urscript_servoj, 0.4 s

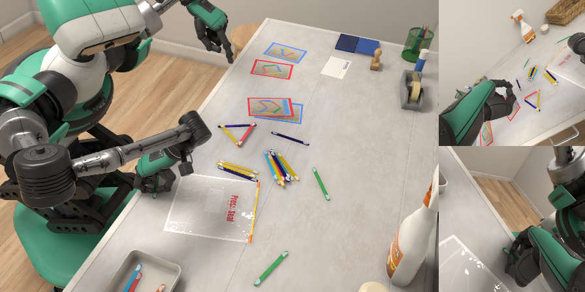R joints 136 40 -109 108 127 -109 -138, 441 -164 -4, 0 0 -100, -91 -42 0, 0, tips 18 35 106, 19 55 108, 6 44 69, -10 40 61, -21 39 56. L joints 152 55 -76 123 97 -102 69, 457 140 233, 0 0 -100, -100 0 0, 0, tips 32 -78 94, 29 -110 122, 6 -40 64, -10 -38 58, -22 -38 55. Torso joints 47. Camera 856 -777 821, -27 68 -68, 92 38 2
servoj([2.3657, 0.6966, -1.8976, 1.8786, 2.2150, -1.8976, -2.4170]) # right
rq_move(255) # right
set_thumb([0.018, 0.035, 0.106]) # right
set_index([0.019, 0.055, 0.108]) # right
set_middle([0.006, 0.044, 0.069]) # right
set_ring([-0.010, 0.040, 0.061]) # right
set_little([-0.021, 0.039, 0.056]) # right
servoj([2.6493, 0.9552, -1.3182, 2.1447, 1.6984, -1.7775, 1.2020]) # left
rq_move(255) # left
set_thumb([0.032, -0.078, 0.094]) # left
set_index([0.029, -0.110, 0.122]) # left
set_middle([0.006, -0.040, 0.064]) # left
set_ring([-0.010, -0.038, 0.058]) # left
set_little([-0.022, -0.038, 0.055]) # left
set_torso([0.047])

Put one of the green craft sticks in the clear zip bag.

servoj([2.3790, 0.6894, -1.8767, 1.8399, 2.2476, -1.9247, -2.3974]) # right
rq_move(254) # right
set_thumb([0.018, 0.038, 0.105]) # right
set_index([0.020, 0.053, 0.106]) # right
set_middle([0.006, 0.044, 0.067]) # right
set_ring([-0.010, 0.042, 0.059]) # right
set_little([-0.021, 0.041, 0.054]) # right
set_middle([0.005, -0.041, 0.064]) # left
set_little([-0.022, -0.038, 0.056]) # left
